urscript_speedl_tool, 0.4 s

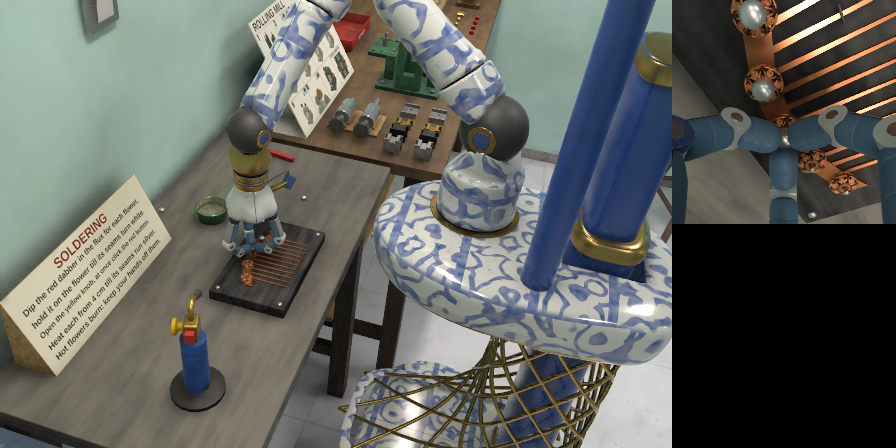R -105 787 928, 0 100 -1, 28 -1 -96, 6, tips 0 -11 131, 10 5 132, -10 5 131. Base. Camera 821, 4 61 79, 100 -6 0

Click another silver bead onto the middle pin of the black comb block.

speedl(in_tool([0.001, -0.001, 0.016, 0.00, 0.00, 0.00]), a=5)
rq_move(255)
set_thumb([0.000, 0.008, -0.007])
set_index([-0.011, -0.004, -0.013])
set_middle([0.011, -0.006, -0.010])
set_base([0.000, 0.000, 0.000])
